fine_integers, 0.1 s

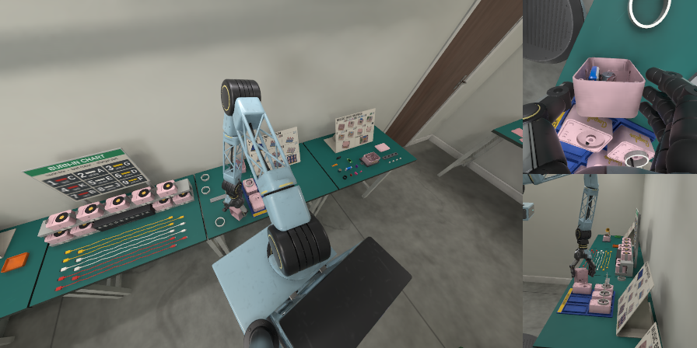R 508 4 883, 0 1 -100, 96 29 1, 100, tips 0 -63 176, 30 60 178, 0 60 178, -30 61 178. Camera 1 161 1935, 50 -34 -80, -57 -82 0
50761,356,88343,-18636,-25255,-148,9984,0,-6277,17591,3034,6032,17827,0,6038,17826,-3034,6102,17826

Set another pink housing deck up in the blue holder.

51038,-62,88349,-17815,-23909,-1769,10058,0,-6317,17587,3034,5979,17821,0,6156,17818,-3034,6148,17821
